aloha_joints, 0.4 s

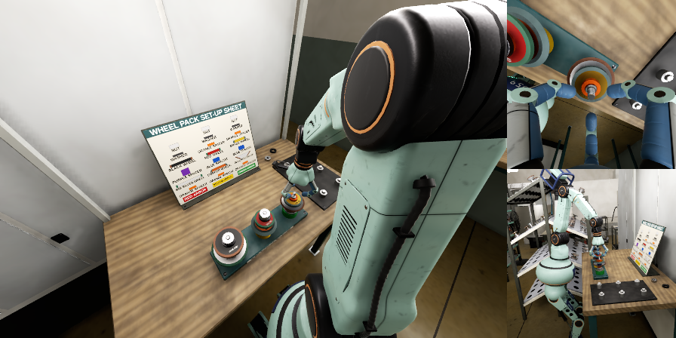R joints 38 4 127 7 43 47, 274 -214 1013, 1 -1 -100, 1 -100 1, 50, tips 0 -33 134, 29 16 134, -29 16 134. Torso joints 281. Base. Head -36 44. Camera 38 161 1536, 58 -43 -69, -59 -80 0
[0.660, 0.062, 2.221, 0.124, 0.744, 0.815, 0.35, 0.000, -0.033, 0.134, 0.029, 0.016, 0.134, -0.029, 0.016, 0.134, 0.281, 0.000, 0.000, 0.000, -0.636, 0.765]

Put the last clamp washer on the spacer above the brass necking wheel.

[0.660, 0.019, 2.181, 0.105, 0.833, 0.835, 0.36, 0.000, -0.033, 0.134, 0.030, 0.017, 0.134, -0.030, 0.016, 0.134, 0.281, 0.000, 0.000, 0.000, -0.636, 0.765]
